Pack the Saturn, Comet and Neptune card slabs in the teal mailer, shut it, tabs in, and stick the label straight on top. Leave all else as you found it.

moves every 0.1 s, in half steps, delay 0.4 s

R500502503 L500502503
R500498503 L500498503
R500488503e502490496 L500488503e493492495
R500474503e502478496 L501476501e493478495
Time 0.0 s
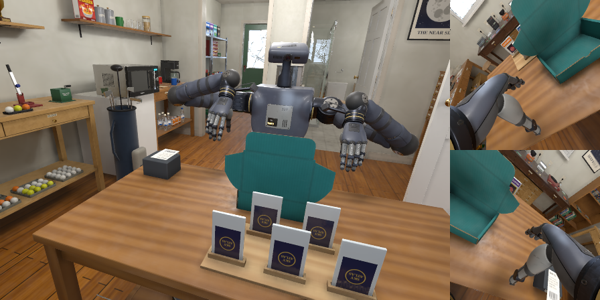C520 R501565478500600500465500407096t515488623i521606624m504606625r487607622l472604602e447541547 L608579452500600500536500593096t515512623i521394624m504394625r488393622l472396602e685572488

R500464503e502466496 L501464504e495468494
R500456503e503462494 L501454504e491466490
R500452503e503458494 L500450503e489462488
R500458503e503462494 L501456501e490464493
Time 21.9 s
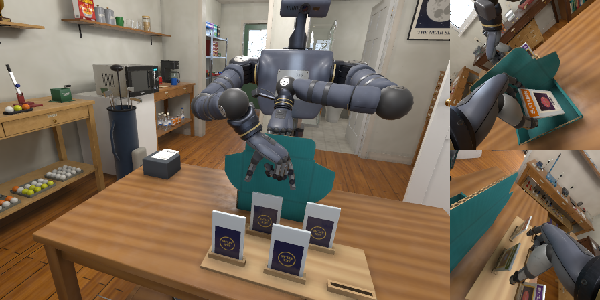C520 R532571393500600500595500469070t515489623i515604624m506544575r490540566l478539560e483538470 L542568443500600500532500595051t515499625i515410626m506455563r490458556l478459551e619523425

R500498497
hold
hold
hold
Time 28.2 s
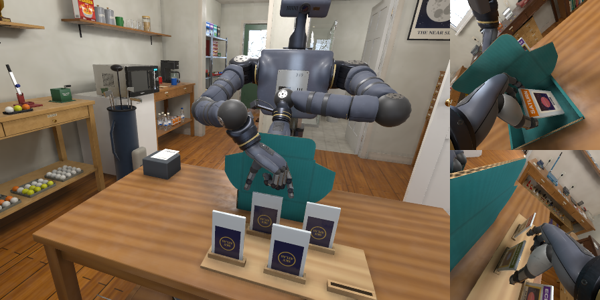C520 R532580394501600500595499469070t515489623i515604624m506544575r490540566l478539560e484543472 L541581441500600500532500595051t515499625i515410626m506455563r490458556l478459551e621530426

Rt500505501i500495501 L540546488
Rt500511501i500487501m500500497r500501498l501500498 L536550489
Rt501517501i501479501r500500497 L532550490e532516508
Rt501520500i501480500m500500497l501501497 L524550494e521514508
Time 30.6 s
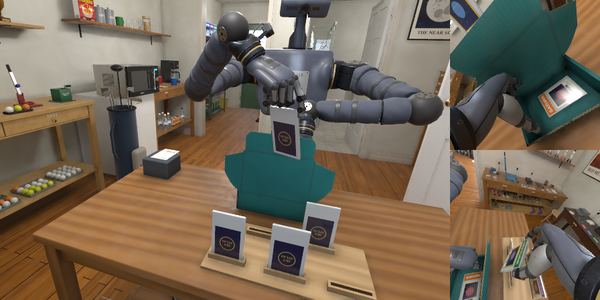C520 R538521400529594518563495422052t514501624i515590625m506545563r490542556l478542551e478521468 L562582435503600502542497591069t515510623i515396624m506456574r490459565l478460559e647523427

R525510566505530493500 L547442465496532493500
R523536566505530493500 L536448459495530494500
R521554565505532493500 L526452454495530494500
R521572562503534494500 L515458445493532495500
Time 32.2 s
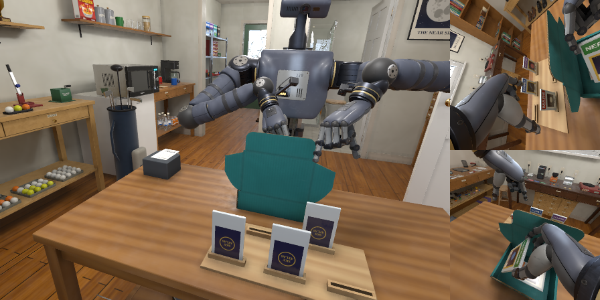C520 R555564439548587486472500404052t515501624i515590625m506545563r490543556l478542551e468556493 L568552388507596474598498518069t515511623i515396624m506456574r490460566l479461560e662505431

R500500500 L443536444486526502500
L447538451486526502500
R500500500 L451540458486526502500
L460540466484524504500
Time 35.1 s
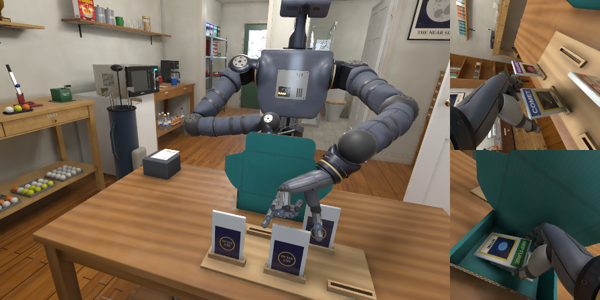C520 R544600439509599496468500405052t515501624i515590625m506545563r490543556l478542551e473562495 L539583360483586452595500468060t515503624i515401625m506456574r490460566l479461560e625529426

R494528503t500515500i500486500 Lt500485501i500513502m500500497r500500497l500500497
R496516501t500505500i500495500 Lt501480500i501518501
R499508501t500499500i500501500 Lm500500497r500500497l501500497
Rt500498500i500502500 L500498500i501518500m500500497r500500497l501499497
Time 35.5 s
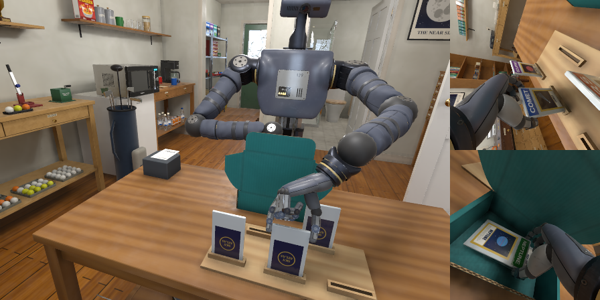C520 R541608440500600500468500405052t515501624i515590625m506545563r490543556l478542551e474563496 L539583360483586452595500468052t515498624i515406625m506456574r490460566l479461560e625530426

R500498500t500497500i500503500 L500494500m500500497
R500486500t500496500i500504500 L500480500501500501500m500500497r500500497l500500498
R500470500t500494500i500507500m500499505r500498503l500499501 L501464501501498504500m500500497r500500497l500500498
R500446500t500497500m500499506r501497504l501497503 L501446504502492509500
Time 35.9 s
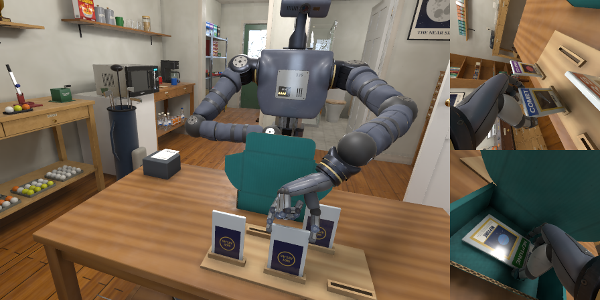C520 R540611441500600500468500405055t515499624i515592625m506545563r490543556l478542551e473564497 L539583360483586452595500468050t515497625i515408626m506456570r491460562l479461556e625530426

R500426500m500500506r500499505l501498505e497476476 L502430509502488514500m500500497r499499497l500499498
R501414501500498500500m500500506r500500503l501499503e497470470 L504418516503484521500e554468497
R501408501503492500500t500505500i500495500m500500506r500500506l500500505e494466470 L506410521505480526500
R501402504504482499500t500513500i500487500e488460473 L507412534504482529500m500499498r500499499l500499499
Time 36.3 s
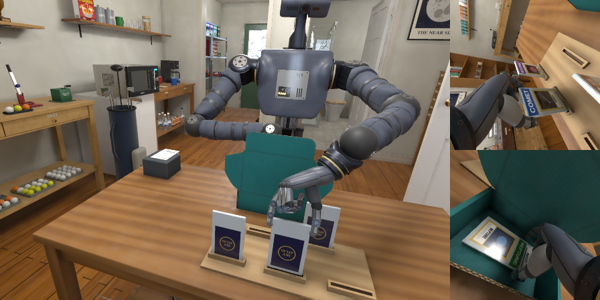C520 R540605440500600500468500405064t515493624i515599625m506544567r490541558l478540553e473562495 L539576360482586453595503470050t515497625i515408626m506456566r491460559l479460553e628527425

R502398509503474497500t500513500i500488500e483454475 L505414544503484527500
R501396513503470497500t500513500i500488500e480450478 L506420551502486523500
R499394514503466497500t500513500i500488500e478446479 L506424554502490520500r500499499
R498394515503464497500t500513500i500488500 L506434557502492517500
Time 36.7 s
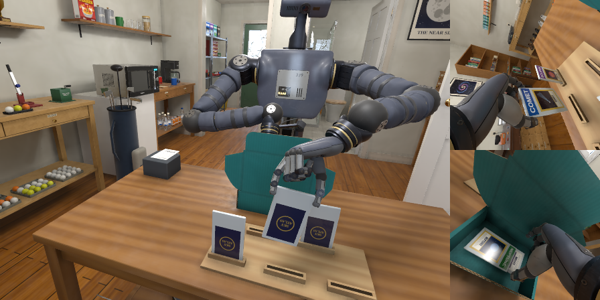C520 R540585441501600501474501403055t515499624i515594625m506544574r490540565l478539558e471555489 L540558365473584452596521483050t515497625i515408626m506456564r490459557l479459552e641520425

R495398515500464497500t500511500i500488500e469432487 L506440557502492514500
R492404515499462499500t500509500i500488500e461420495 L506442557502492511500
R489408515497462497500t500508500i500495500e464430506 L506444560502494511500
R485414511497464497500t500503500i500495500 L506444565502494511500
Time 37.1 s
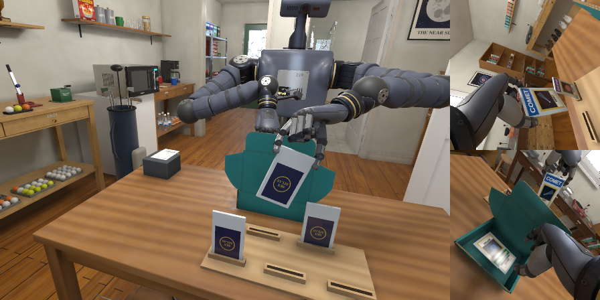C520 R540562444502600503499503400031t515515624i515578625m506544574r490540566l478539559e467544485 L541541377465579450593536491050t515497625i515408626m506455563r490458556l478459551e653513428

R481424506497464497500t500502499i501494499 L507444570504492510500
R477434502494464497500t500501500i500497500 L508444577505488509500
R472442499494464497500t500503499i500496499 L508444582508486509500
R469450496494464497500t501510498i501492498m500500497r500500498l501500498 L506448589510484507500
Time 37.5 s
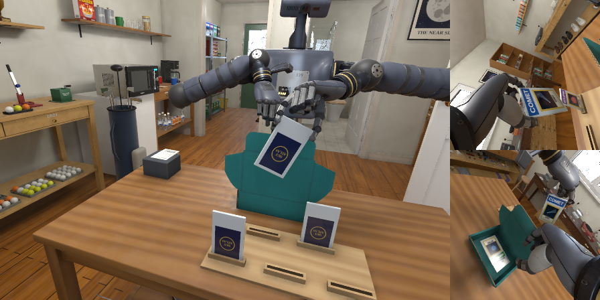C520 R538542447503600501526501404017t515525624i515569625m506544574r490540566l478539559e459529486 L542529390460577449590544496050t515497625i515408626m506455563r490458556l478459551e660509430

R466458490492464497500t499500500i500499500m500499500r500500501l501500500 L505456591512480508500
R462470486490464498500t500504499i500495499m500500499r500500499l501500500 L502470588515476505500
R461480481490464498500t499496501i499506501m500500502r500500501l500500501 L501484584518474505500
R458488478492464497500t500498501l500500501 L500502574520470504500
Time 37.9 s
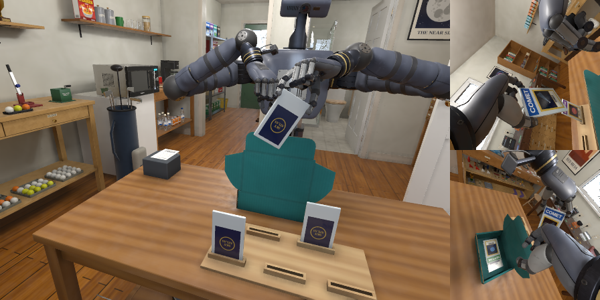C520 R533529447505600498551496414011t515528623i516563625m507544574r490540566l478539559e454525491 L544517407461577449587549508050t515497625i515408626m506455563r490458556l478459551e663509431

R459496476489464497500 L497516562521470502500
R459504473486466497500 L496530552521470499500e436482480
R459510470486466497500 L495540545523470498500
R459516470489466497500 L494550535523470498500
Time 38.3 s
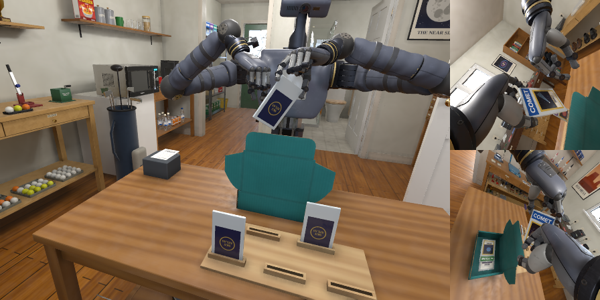C520 R525524443508599493572489432011t515528624i515564625m507544574r490540566l479539559e450527497 L545514425467581452581551530050t515497625i515408626m506455563r490458556l478459551e655506428

R460522469489466497500 L494558529523470498500
R463528466486466497500 L495564524523472498500
R463532466485466498500 L492568521524472497500
R465536467485466498500 L492572515524472497500
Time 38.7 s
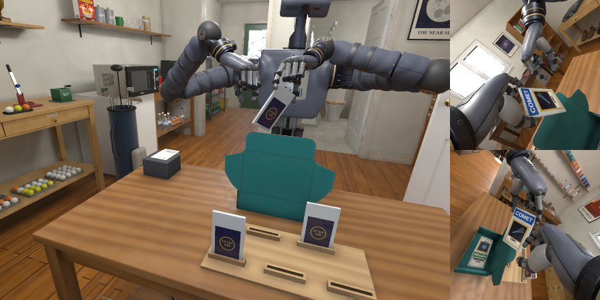C520 R516526437514598487587482454013t515527624i515566625m507544574r490540566l479539560e449531501 L545522435477589460571543555050t515497625i515408626m506455563r490458556l478459551e641505425

R466540466486466497500 L494576514523472495500e456524500
R470544465486466497500 L493578510523472495500e465500500
R472544466485466495500 L493578507523474495500e469492501
R476546468483466496500 L493580504524476494500e473512503
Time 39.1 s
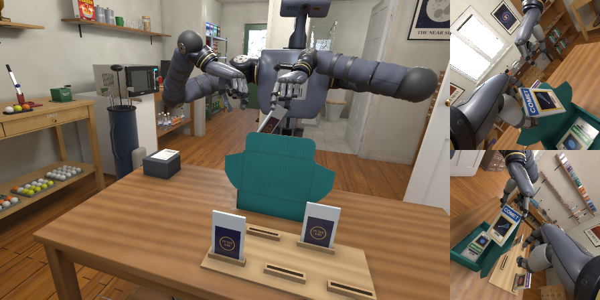C520 R508532429520596481595476479013t515527624i515566625m507544574r490540566l479539560e452536500 L544537440486595472558531575050t515497625i515408626m506455563r490458556l478459551e628512424

R480548469483468496500 L496576501524476494500e479518503
R484550471483468496500 L497564500521480494500e487508501
R488550475485468495500 L499548499517486495500
R494548479483470494500 L499526499510492496500
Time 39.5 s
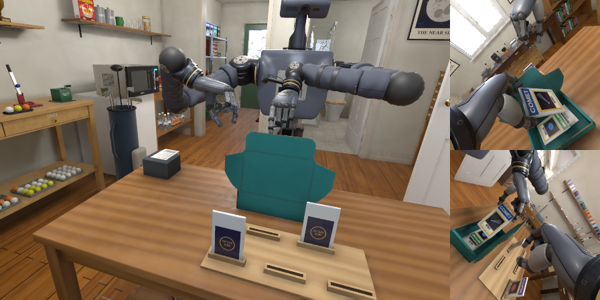C520 R502540423528593477596472503013t515527624i515566625m507544574r490540566l479539560e455540497 L543552442493599485544517588050t515497625i515408626m506455563r490458556l478459551e623513424

R498544483485474495500 L500512500
R500532489487480495500
R503520494492486497500 L500500503500500500500
R503510497
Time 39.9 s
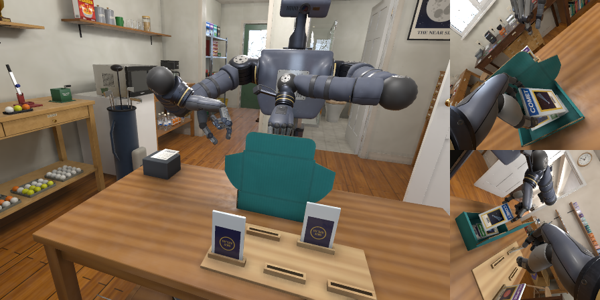C520 R499552416539588473590470532013t515527624i515566625m507544574r490540566l479539560e461542490 L542565443499600499532501595050t515497625i515408626m506455563r490458556l478459551e619517424

L500498500
R500500500499500501500
hold
hold
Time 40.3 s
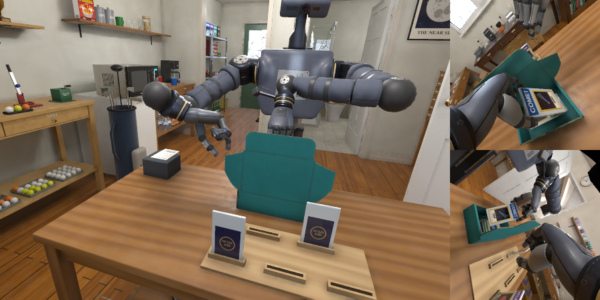C520 R500558414544585472585470543013t515527624i515566625m507544574r490540566l479539560e464543487 L542566443500600500532500595050t515497625i515408626m506455563r490458556l478459551e619517424

L500512500
L499528496
L498550491
L498566489
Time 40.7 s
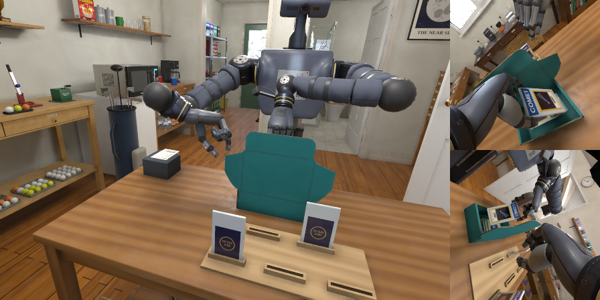C520 R500558414544585472585471544013t515527624i515566625m507544574r490540566l479539560e464543487 L542566443500600500532501595050t515497625i515408626m506455563r490458556l478459551e619517424

L500574489e505534506
L506572489e513530505
L519562488e521526505
L530552489
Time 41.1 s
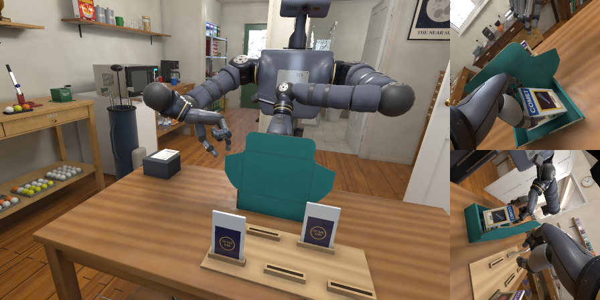C520 R500558414544585472585471544013t515527624i515566625m507544574r490540566l479539560e464543488 L542576441500600500532500595050t515497625i515408626m506455563r490458556l478459551e620523425

L537546487
L540546488
L536550489
L530552491e531520507
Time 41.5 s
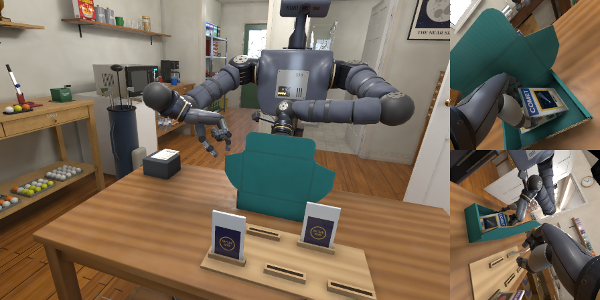C520 R500558414544585472585471544013t515527624i515566625m507544574r490540566l479539560e464543488 L545590439500600499532501595050t515497625i515408626m506455563r490458556l478459551e624528426

L524548494e520516507
L517542495e513512505
L510536496e508516506
L506528497t500486500i501513501r500499500e505516506
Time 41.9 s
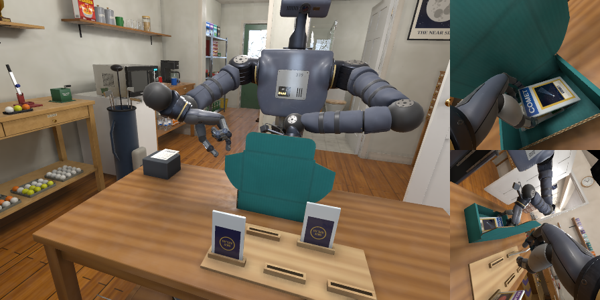C520 R500558414544585472585471544013t515527624i515566625m507544574r490540566l479539560e464543488 L553600436500600500532501595050t516497625i515408626m506455563r490458556l478459551e633533427

L504516499t500495500i500504500e503508503
Lt500501500i500499500r500501500
L500502500t500502500i500498500r500501500
L500498500t500503500i500497500
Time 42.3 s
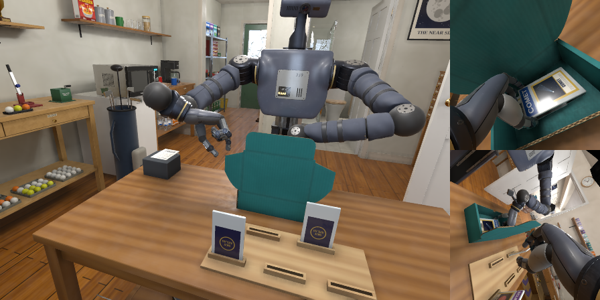C520 R500558414544585472585471544013t515527624i515566625m507544574r490540566l479539560e464543488 L555608435500600500532501595050t516497625i516408626m506455563r490458556l478459551e635536428

L500484500t500504500i500496500
L500466500t500506500i500496500m500501505r500501504l500501501
L500444500t500505500m500501506l500502505
L500428500m500500506r500501507l500501504e505458487
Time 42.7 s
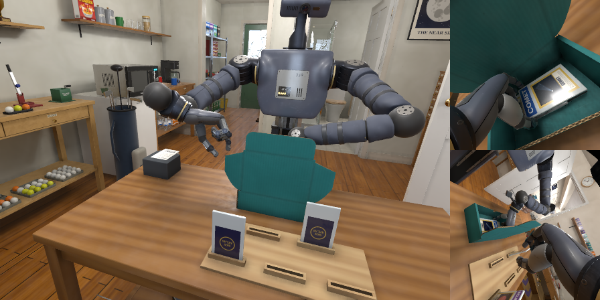C520 R500558414544585472585471544013t515527624i515566625m507544574r490540566l479539560e464543488 L555609435500600500532501595054t515500624i516405625m506455563r490458556l478459551e635537428

L500424503499504501500m500500506l500501503e506456489
L501430501497508503500t500496500i500505500m500500506r500500505l501501505e514460492
L501448501493514507500t500488500i500512500l501501504e521470497
L501468501488522511500i500512500
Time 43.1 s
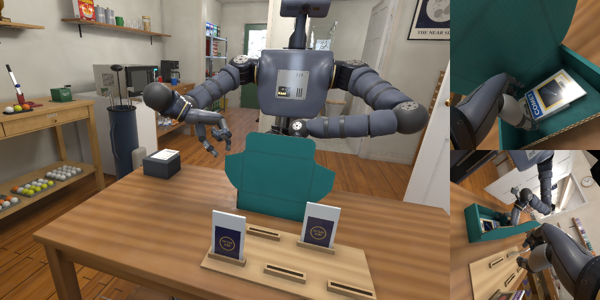C520 R500558414544585472585471544013t515527624i515566625m507544574r490540566l479539560e464543488 L555598435499600499532501595062t515506624i516401625m506456568r490460561l478460555e636531427

L501484501484528512500t499489500i499511500
L504494502484530512500t499489500i499512500
L504496502484532512500t500489500i500511500
L506498500485532514500t500490500i500511500e549494515
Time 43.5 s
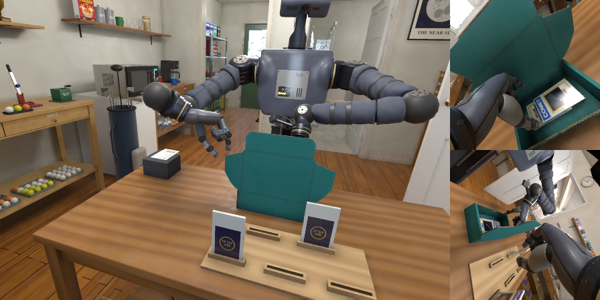C520 R500558414544585472585470544013t515527624i515566625m507544574r490540566l479539560e464543488 L555587435494600494542508591047t516496625i516411626m506456574r490460566l479461559e640524426

L507498502485532514500t500491500i500512500
L508496500484532512500t500491500i500506500
L511496500485532511500t500491500i500506500
L513496499485532511500t501497499i501506499
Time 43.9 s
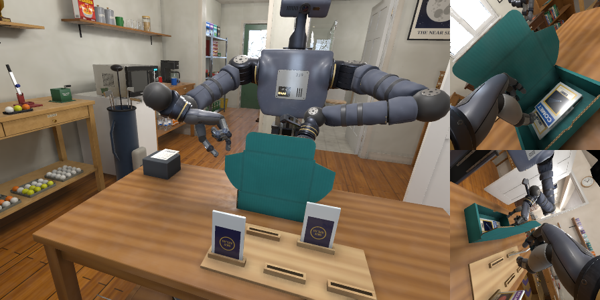C520 R500558414544585472585471544013t515527624i515566625m507544574r490540566l479539560e464543488 L556585435483597485560522577029t515484625i515424626m506456574r490460566l479461559e650523428

L514494498485532511500t500498500i500503500
L516492496485534511500t500496499i500505499e554488529
L519488497487534509500t501490498i501508498m500500497r500500498l500499498e554480529
L523486495487534509500t500499500i500501500m500501500r499500500l500499500
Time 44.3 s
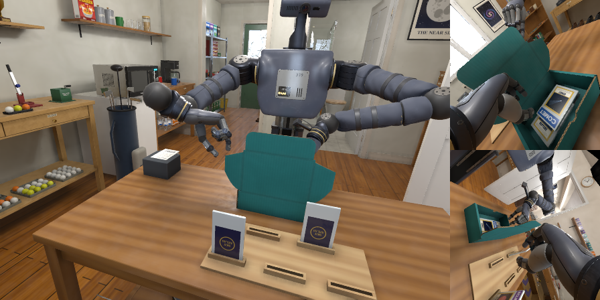C520 R500558414544585472585471544013t515527624i515566625m507544574r490540566l479539560e464543488 L557584435470593480574536557015t515475625i515433626m507456574r490460566l479461559e663523433

L524482491486534508500i500496501l500500501
L527480488486534508500t499504501i499494501m500500502
L528474486486534508500r500500501
L532472484487532507500
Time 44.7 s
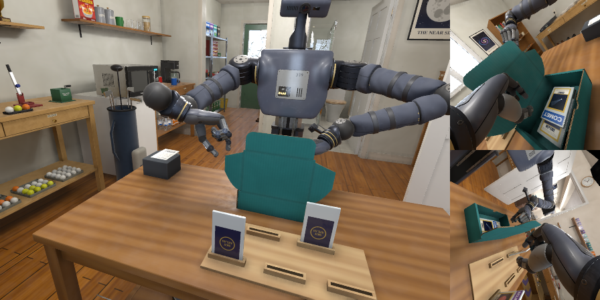C520 R500558414544585472585470544013t515527624i515566625m507544574r490540566l479539560e464543488 L561582434458589479582546533005t516469623i516440624m507456573r490460565l479460558e674520439

L532470479488532505500
L532468473488534505500
L533464467487534504500
L531462463487534501500
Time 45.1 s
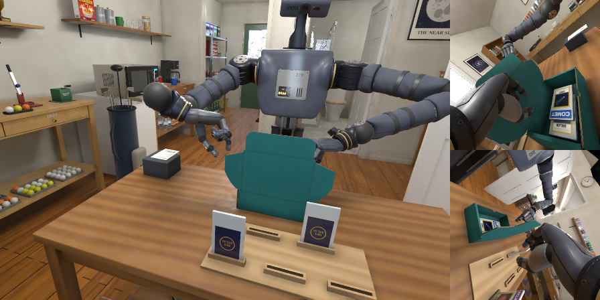C520 R500558414544585472585471544013t515527624i515566625m507544574r490540566l479539560e464543488 L567576431449584481585553507012t515473624i515434625m507456575r490460566l479461560e685519448

L527460456487534501500
R499500501 L523460449487534501500
L518460443486534499500
L512464440487536498500
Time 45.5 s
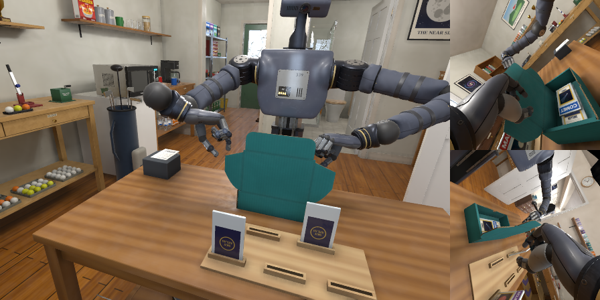C520 R500558414544585472585471544013t515527624i515566625m507544574r490540566l479539560e464543488 L574569424443581487582554481012t515473624i515434625m507456575r490460566l479461560e690521453

L507470439487536498500
L501474436486534497500
L497480438486534494500
L493486442486534494500
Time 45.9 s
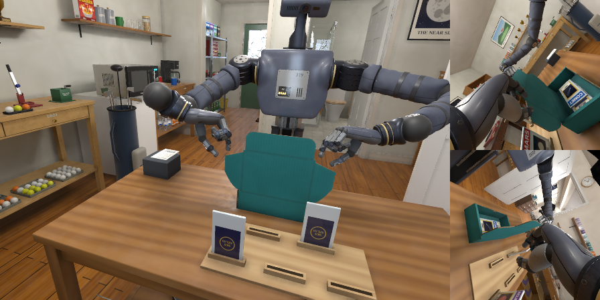C520 R500558414544585472585471544013t515527624i515566625m507544574r490540566l479539560e464543488 L578560412440580493573551455012t515473624i515434625m507456575r490460566l479461560e684520447

L488494446486532494500
L485498451485532492500
L486504461485530492500
L486508472488528492500
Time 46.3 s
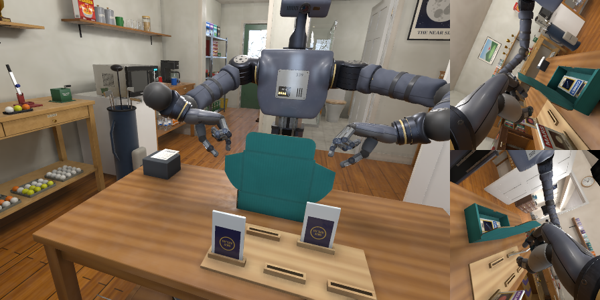C520 R500558414544585472585471544013t515527624i515566625m507544574r490540566l479539560e464543488 L577556399442581500560543433012t515473624i515434625m507456575r490460566l479461560e670519436

L491510484490520493500
L493506493493512495500
L497502497496506498500
hold
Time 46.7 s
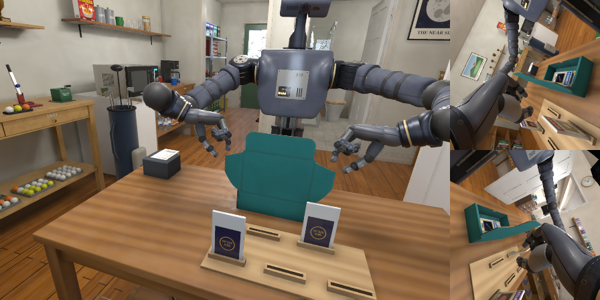C520 R500558414544585472585471544013t515527624i515566625m507544574r490540566l479539560e464543488 L574557390446584505544533417012t515473624i515434625m507456575r490460566l479461560e653518428

hold
hold
B496500500
B483500500
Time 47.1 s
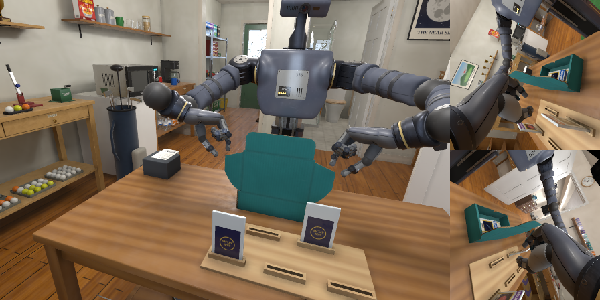C520 R500558414544585472585471544013t515527624i515566625m507544574r490540566l479539560e464543488 L573557389448585505540529413012t515473624i515434625m507456575r490460566l479461560e649517427

B468500501
B458500502
B458500502
B467500502
B483500501
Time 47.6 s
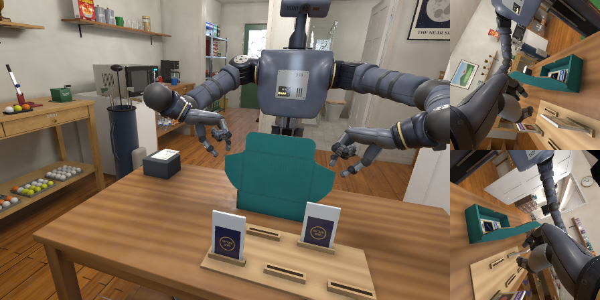C520 R500559417544585473585470543013t515527624i515566625m507544574r490540566l479539560e466543495 L574558392448585506540530413012t515473624i515434625m507456575r490460566l479461560e651517433

hold
hold
hold
L504494510
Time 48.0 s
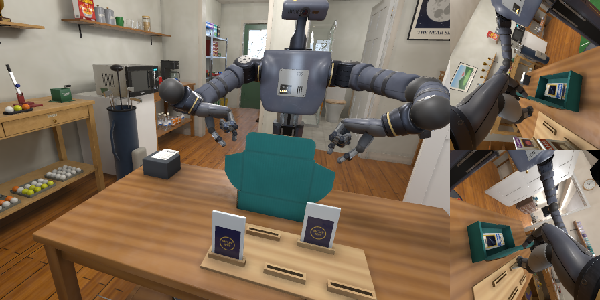C520 R506556437544585471585471544013t515527624i515566625m507544574r490540566l479539560e470543508 L580555411448585504540528413012t515473624i515434625m507456575r490460566l479461560e655517447

hold
hold
hold
hold
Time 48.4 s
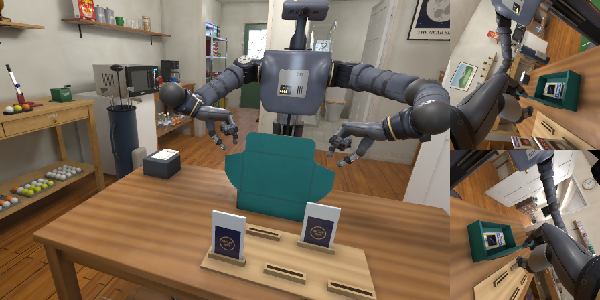C520 R506558433544585472585470544013t515527624i515566625m507544574r490540566l479539560e470543507 L579558408448585505540530413012t515473624i515434625m507456575r490460566l479461560e655517446

hold
R503502503 L498504504
R506512500 L496512504
R507526496 L491526502
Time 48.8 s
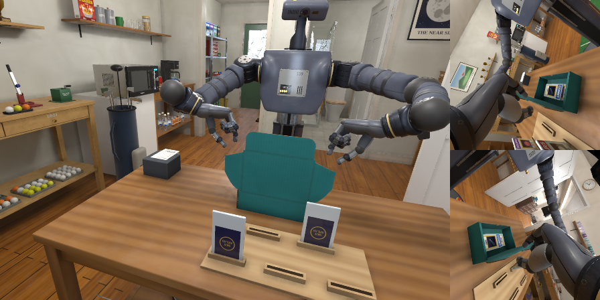C520 R505558433544585472585470544013t515527624i515566625m507544574r490540566l479539560e470543507 L579558408448585505540530413012t515473624i515434625m507456575r490460566l479461560e655517446

R509532495 L487532504
R512536495 L486536505501498499500
R513536496503500500500 L486534508503496497500
R511528498510506502500 L487526507506492495500
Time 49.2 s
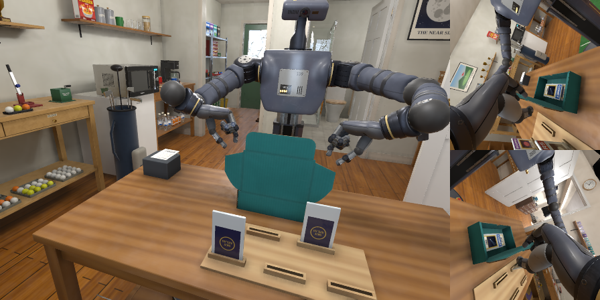C520 R506559434544585472585471544013t515527624i515566625m507544574r490540566l479539560e470545507 L578559409448585505540529413012t515473624i515434625m507456575r490460566l479461560e654519446

R509518498515512502500 L490516501510486491500
R504508496521518502500 L494506500518480487500
R503500497525522501500 L496500501521478484500
R503496497524526500500 L497498500521474484500
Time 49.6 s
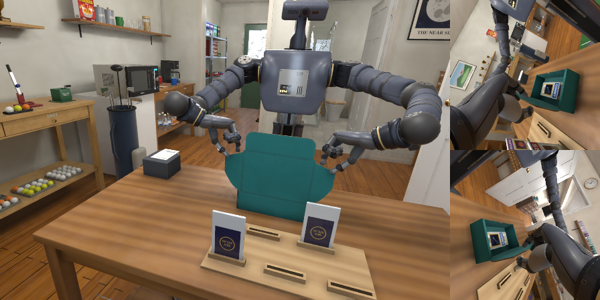C520 R509567433544586473585470543013t515527624i515566625m507544574r490540566l479539560e473547507 L576567410449586505542530414012t515473624i515434625m507456575r490460566l479461560e653522446

R503496500523528498500 L499498501519472488500
R503498506520530498500 L501496504517468492500
R504498507516534496500 L502496509514466495500
R505498509512536495500 L502498511511466498500
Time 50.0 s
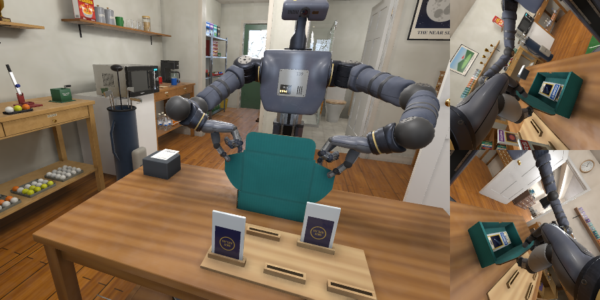C520 R509569432540590482590465525013t515527624i515566625m507544574r490540566l479539560e473548507 L574569411458590510557535426012t515473624i515434625m507456575r490460566l479461560e653521446

R504498510509536495500t501501500e477518549 L502498511510464499500
R505498512507536493500i500500501e477518551 L500498511510464502500t502499500
R507498510507536493500 L500498511510464502500t503499500
R508500509506536492500t503503500 L501498513510464502500t504498500
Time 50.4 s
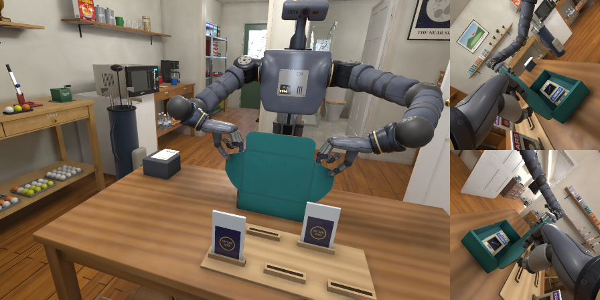C520 R510568433538591486592462501014t514526624i515566625m507544574r490540566l479539560e471550512 L575568411461591511573539444013t514473624i515434625m507456575r490460566l479461560e659521448

R508498509506536492500t504503500i499501500 L499498514510462502500t505497500
R509498510506538492500t505504500 L498498513510462505500i498498501
R511500509505538490500t506504500 L495498513510464505500t506496500
R511500509505536490500t506505500i499502500 L495500513508464506500
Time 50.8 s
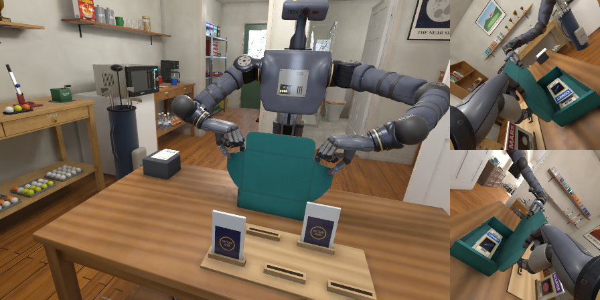C520 R511568435537591481586458471015t512525625i516566626m507544574r490540566l479539560e466555525 L575568414458591507586542471014t512475624i516435625m507456575r490460566l479461560e672520454

R510500507505536490500t506505499 L495500513508464506500
R511500506503538492500t505505499i499501500 L494500511508462506500t505495500
R513500505502538493500 L492500512505462506500t504495499
R513500505500538494500 L490500512503464503500i500500499
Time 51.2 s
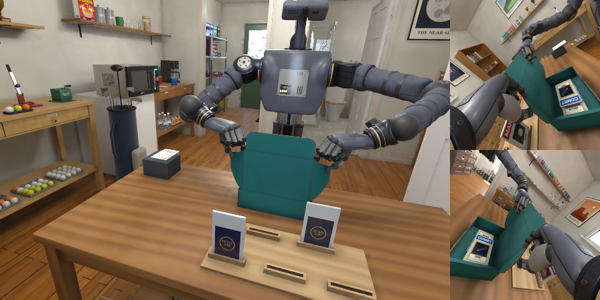C520 R513568437537589474572455447014t514525625i515566626m507544574r490540566l479539560e463558535 L574568416455589502589545499014t514475625i515434626m507456575r490460566l479461560e680519458

R513500505497536497500t503504499i499500499 L490500512500464503500
R513500505490534498500t502504499 L491498511494466505500i500501499
R511498503486532499500 L495498510487468509500
R511498506479528501500 L498498510483472511500t502497499e493490495
